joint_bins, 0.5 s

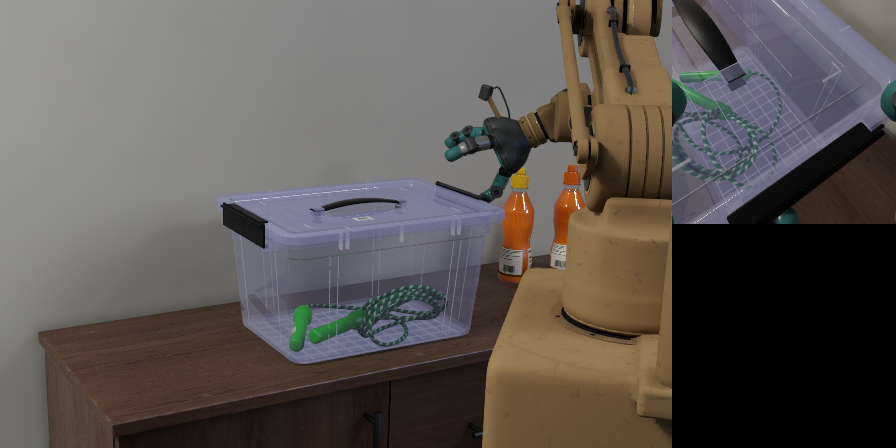R joints 81 70 121 61 90 29, 330 -690 287, 86 14 -49, -9 -90 -43, 119, tips 0 -69 119, 60 34 120, -62 36 119. Torso joints 245. Camera 47 1165 650, 26 -93 -25, -96 -27 2

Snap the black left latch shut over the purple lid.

130 127 122 125 127 129 253 128 121 129 135 132 128 122 132 129 128
